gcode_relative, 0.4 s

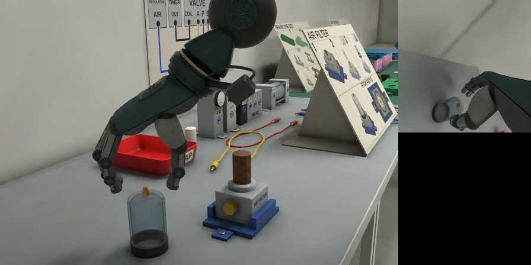R 371 250 100, 14 -5 -99, 68 73 5, 56, tips 14 11 124, 21 82 125, 4 82 126. Camera -24 538 297, 69 -68 -27, -71 -70 -3

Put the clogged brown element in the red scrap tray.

G91 G1 X-3.2 Y-49.3 Z64.0 A6.3 B5.4 C-16.4 S59.0
M100 (thumb) 0.4 1.0 0.0
M100 (middle) 0.6 -1.2 -0.2
